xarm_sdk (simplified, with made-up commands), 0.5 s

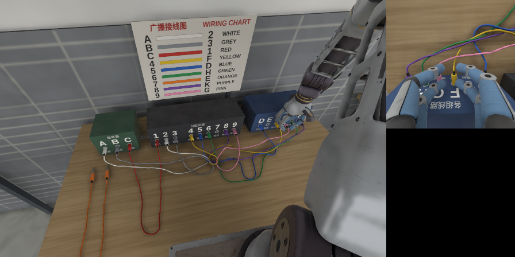R 719 -321 83, 8 0 -100, -1 100 0, 21, tips 18 -18 147, 18 18 147, -18 17 147, -18 -17 147. Base. Head -10 47. Camera 251 176 637, 67 -12 -73, -17 -99 0
arm.set_servo_cartesian([718.5, -320.8, 82.7, 179.9, 4.8, -179.4])
arm.set_gripper_position(140)
arm.move_thumb(18.3, -18.4, 147.0)
arm.move_index(18.4, 18.3, 146.8)
arm.move_middle(-18.4, 16.9, 147.2)
arm.move_ring(-18.4, -17.1, 147.1)
base.move(0.0, 0.0, 0.0)
head.move(-9.8, 46.8)

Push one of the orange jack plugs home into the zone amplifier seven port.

arm.set_servo_cartesian([701.5, -200.1, 90.6, 179.8, 3.4, -178.8])
arm.set_gripper_position(219)
arm.move_thumb(18.3, -24.3, 146.9)
arm.move_index(18.4, 24.2, 146.7)
arm.move_middle(-18.4, 24.1, 147.1)
arm.move_ring(-18.4, -24.0, 147.1)
